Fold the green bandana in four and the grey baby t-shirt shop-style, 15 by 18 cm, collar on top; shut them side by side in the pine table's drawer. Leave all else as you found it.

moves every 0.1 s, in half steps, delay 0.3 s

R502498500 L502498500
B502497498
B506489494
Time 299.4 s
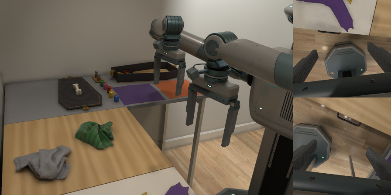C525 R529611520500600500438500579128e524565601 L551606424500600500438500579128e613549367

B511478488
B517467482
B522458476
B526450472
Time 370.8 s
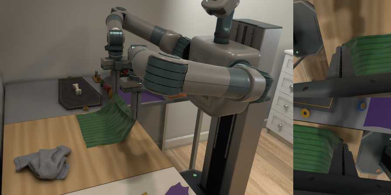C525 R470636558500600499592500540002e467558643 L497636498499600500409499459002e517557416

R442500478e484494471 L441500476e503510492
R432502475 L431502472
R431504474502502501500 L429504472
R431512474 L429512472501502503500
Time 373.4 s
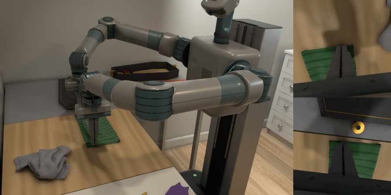C525 R431660544500600500592500538002e454570622 L456660482500600500408500462002e511577419

hold
hold
hold
R502500501
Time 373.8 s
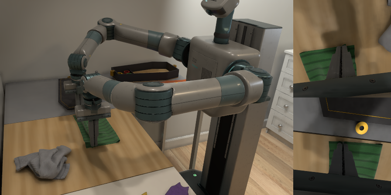C525 R430661543500600500592500538002e454570621 L456661483500600500408500462002e511578419

L503500499
R502500501 L503502499
R503500499 L503504499
R503500499
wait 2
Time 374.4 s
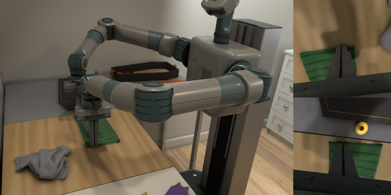C525 R430661543500600500592500538002e454570621 L456662483500600500408500462002e511578419

hold
R503500499500500500540 L503500499500500500540
hold
hold
hold
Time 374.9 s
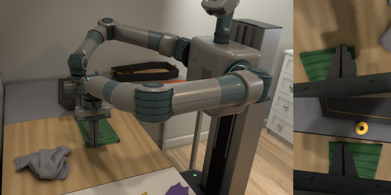C525 R430661543500600500592500538010e454571621 L456662483500600500408500462019e511578419

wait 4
R503494499500498500500
R501488498499494502500
R497482495499490502500
R494478494499488502500
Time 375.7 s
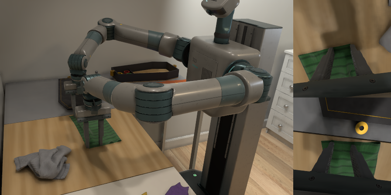C525 R430661543500600500592500539042e454571621 L456662482500600500408500462042e511578419

R491480490
R491486490
R494492494
R497496497
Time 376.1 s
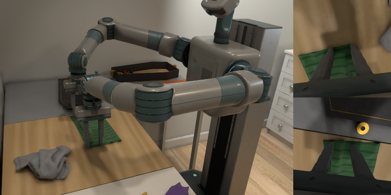C525 R428659542499600500590501544042e454570621 L456662482500600500408500462042e511578419

hold
hold
hold
R495498496500500500479
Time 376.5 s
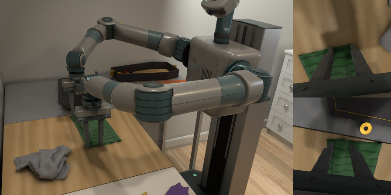C525 R428658542499600500590501544042e454569620 L456662482500600500408500462042e511578419

R490498492
R479502487
R474504485
R475510485
R482514490500500500500
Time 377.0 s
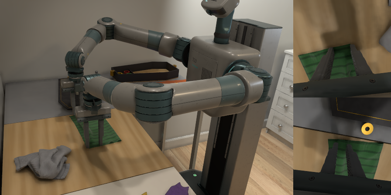C525 R425659541500600500590500544021e453570619 L456662482500600500408500462042e511578419

hold
hold
hold
hold
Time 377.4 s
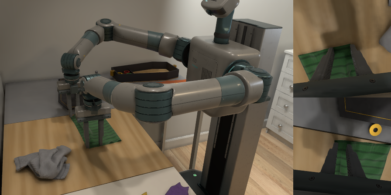C525 R422661539500600500590500544021e452571616 L456662482500600500408500462042e511578419

hold
R503500499
R503502499
hold
R503502499
R503502499
R503504499
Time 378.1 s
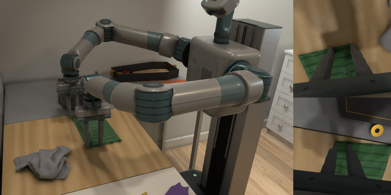C525 R422661539500600500590500544021e452572616 L456662482500600500408500462042e511578419

hold
hold
R502502501500500500497
hold
R502500501500500500497
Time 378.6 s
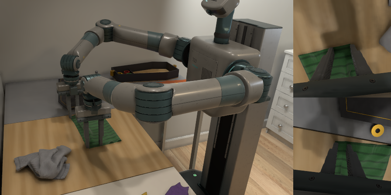C525 R422662539500600500590500544021e452572616 L456662482500600500408500462042e511578419

hold
R503502499500500500497
hold
R501500498500500500497
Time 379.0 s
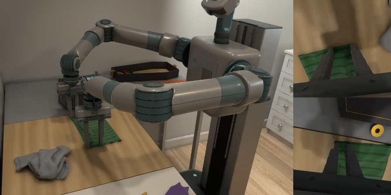C525 R422662539500600500590500544016e452572616 L456662482500600500408500462042e511578419

hold
R500502500500500500497
hold
hold
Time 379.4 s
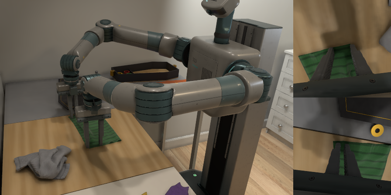C525 R422662539501600500590500544010e452572616 L456662482500600500408500462042e511578419

R503500499
hold
R503502499
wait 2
R503480499501498503500 L502480501
R504460499501492503500 L502460501
R507446498501482503500 L501440498500504500500
R512444496499472502500 L503430492500508500500
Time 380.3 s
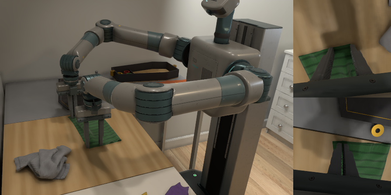C525 R422662539501600500590500544004e452572616 L456662482500600500408500462042e511578419

R516450491500462500500 L505428485500514500500
R520460486500458500500 L508430477500516500500
R525466481500454500500 L508430469500518500500
R529468476500454500500 L511430461500518500500
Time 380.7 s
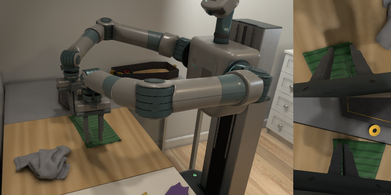C525 R423654539499600500585501552004e453568617 L456653482500600500407500464042e512573418

R532468473500454500500 L513430456500520500500
R536470470500454500500e497482478 L515430450500520500500
R538474469500454500500 L514434446500520500500
R541478467500454500500 L515434444500518500500
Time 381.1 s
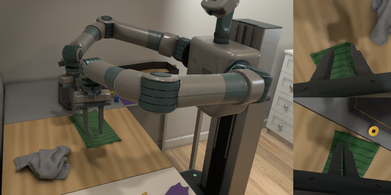C525 R427648535499600500567501574004e453566616 L458641476500600500403500474042e516567414

R540482469500454500500 L515440442500518500500
R539484471500454500500 L515444442500518500500
R535488472500454500500 L512452445500518500500
R534492474500454500500 L512458447500518500500
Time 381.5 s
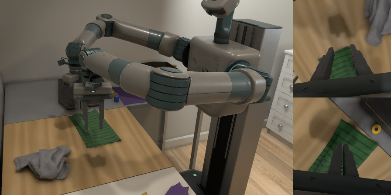C525 R432645531499600500549501587004e452564613 L459632469500600500401500483042e521563408

R532498475500454500500 L510464451500518500500
R529500478500454500500 L508468450500518500500
R529502478500452500500 L508470452500516500500e521490482
R529502478500454500500 L507472449498516499500e523488482
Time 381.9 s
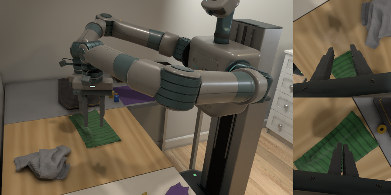C525 R438644526499600499523501597004e452564610 L461624459500600500400500495042e526560404

R530504479500454500500 L507472449500516500500
R530506481500454500500e495502477 L505474447500516500500
R530510481500454500500 L506476445500514500500
R528512480500454500500 L506478445500516500500
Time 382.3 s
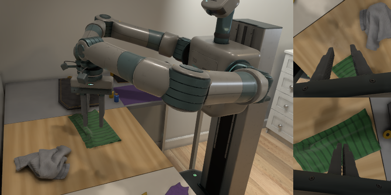C525 R442644523499600499497501600004e451564607 L462620452500600500400500504042e530558400

R529514478500454500500 L504482444498516499500
R526514479500454500500 L503484446500516500500
R525514483500460500500 L503488453500512500500
R519512487500468500500 L505492461500510500500
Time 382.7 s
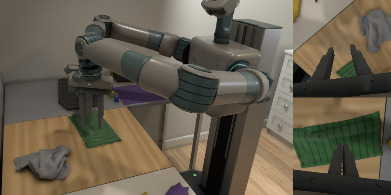C525 R447646519500600499472500596004e450565604 L463616443500600501401500513042e534558397

R513508492 L504496476
hold
L501498496
R502498501
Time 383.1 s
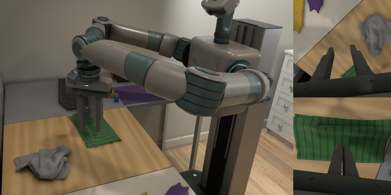C525 R450648517500600500455500589004e449567601 L463615436500600501402500518042e537558394

hold
hold
hold
hold
L501498503
R501498503
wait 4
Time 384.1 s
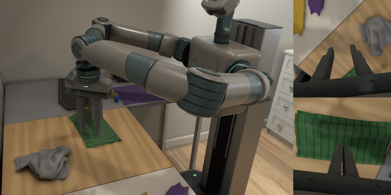C525 R450649517500600499453500589004e449567601 L463615436500600501402500519042e537558394

R500506500500498500540
R498514499500498500540
R497528501500498500540
R496538501502498501540
R497546501502498501540
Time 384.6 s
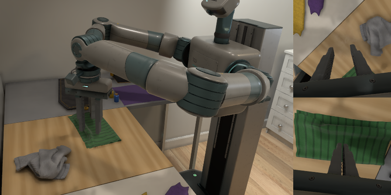C525 R450650517500600499453500588004e449567601 L463615436500600501402500519042e537558394

R499546502502498501533
R502540501500498500500e496522492
R502532501e497516495
hold
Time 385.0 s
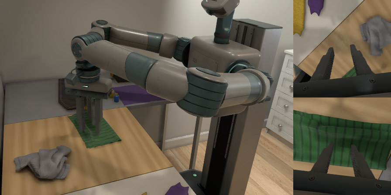C525 R449657517500600500452500588048e449571600 L463615436500600501402500519042e537558394

hold
hold
hold
hold
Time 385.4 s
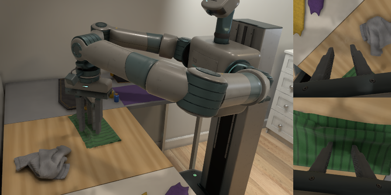C525 R449660517500600500451500587048e448573600 L463615436500600501402500519042e537558394

hold
R502500501
R502504501
R502506501
R502508501
R502508501
R502508501
hold
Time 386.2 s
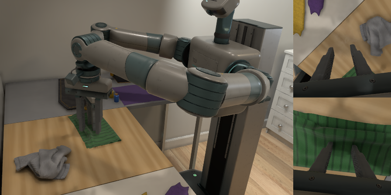C525 R449661517500600500451500587048e448573600 L463615436500600501402500519042e537558394

R502508501
hold
hold
R502506501500500500497
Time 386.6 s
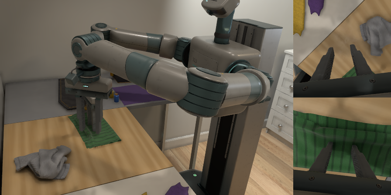C525 R449662517500600500451500587048e448574599 L463615436500600501402500519042e537558395

hold
R502506501500500500497
hold
R501504503500500500497
hold
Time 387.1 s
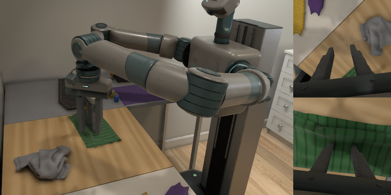C525 R449662517500600500451500587043e448574599 L463615436500600501402500519042e537558395

R501504503500500500497
hold
R502506501500500500497
hold
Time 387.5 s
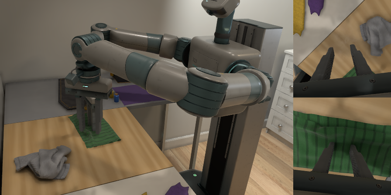C525 R449662517500600500451500587038e448574599 L463615436500600501402500519042e537558395

R504506501500500500497
hold
R503504503500500500497
hold
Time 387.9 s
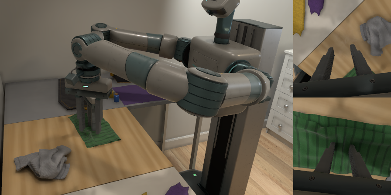C525 R449662517500600500451500587034e448574599 L463615436500600501402500519042e537558395

R501506503500500500497
hold
R502506501500500500497
hold
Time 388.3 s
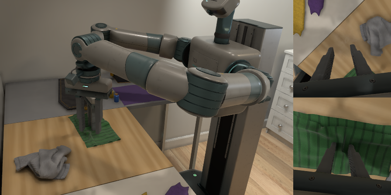C525 R449662517500600500451500587029e448574600 L463615436500600501402500519042e537558395

R502504501500500500497
hold
R503506503500500500497
hold
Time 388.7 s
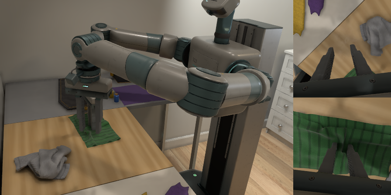C525 R449662517500600500451500587025e448574600 L463615436500600501402500519042e537558395

R503506503500500500497
hold
R502506501501500498497
hold
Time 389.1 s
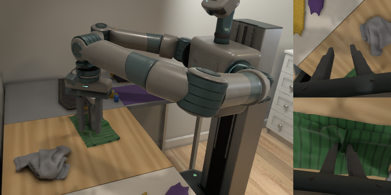C525 R449662517499600500451500587021e448574600 L463615436500600501402500519042e537558395

R502504501501500498497
R504506501500500500500
R504506501500500500497
hold
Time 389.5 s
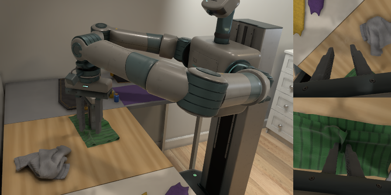C525 R449662517500600500451500587017e448574599 L463615436500600501402500519042e537558395

R501506503500500500497
hold
R501504503500500500497
hold
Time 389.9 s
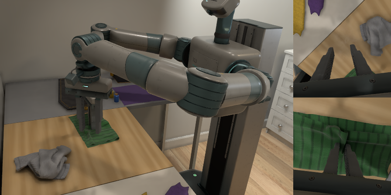C525 R449662517500600500451500587013e448574599 L463615436500600501402500519042e537558395

R504506501500500500497
hold
R504506501500500500497
hold
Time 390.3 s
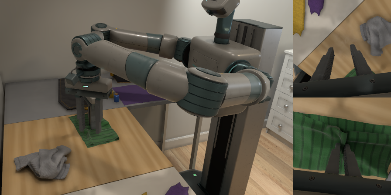C525 R449662517500600500451500587007e448574600 L463615436500600501402500519042e537558395

hold
hold
hold
hold
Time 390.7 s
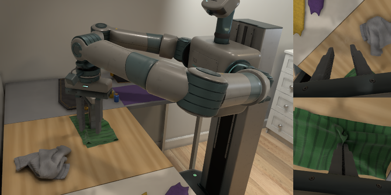C525 R449662517500600500451500587003e448574600 L463615436500600501402500519042e537558395

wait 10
R502498501
hold
hold
hold
hold
hold
hold
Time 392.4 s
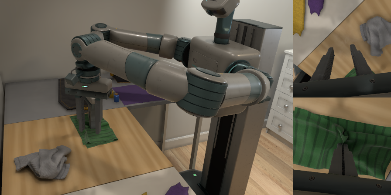C525 R449662517500600500451500587002e448574600 L463615436500600501402500519042e537558395

hold
R502498501500500500540
R502498501500500500540
R502498501500500500540
R502498501500500500540
R502498501500500500531
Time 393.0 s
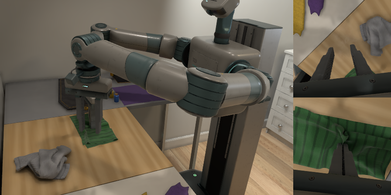C525 R449662517500600500451500587042e448574600 L463615436500600501402500519042e537558394

hold
hold
hold
hold
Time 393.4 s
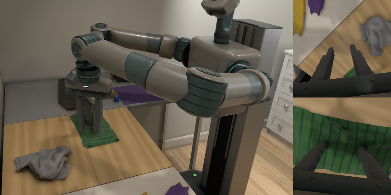C525 R449662517500600500451500587084e448574600 L463615436500600501402500519042e537558394

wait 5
R502500501
R502504501
R502510501
R502514501
R502518501
R502516501
R502514501
hold
hold
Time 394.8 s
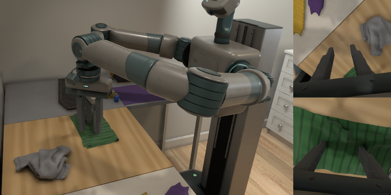C525 R449662517500600500451500587084e448574599 L463615436500600501402500519042e537558395

hold
R501514503500500500497
R501512503
R501512503500500500497
R501512503500500500497
hold
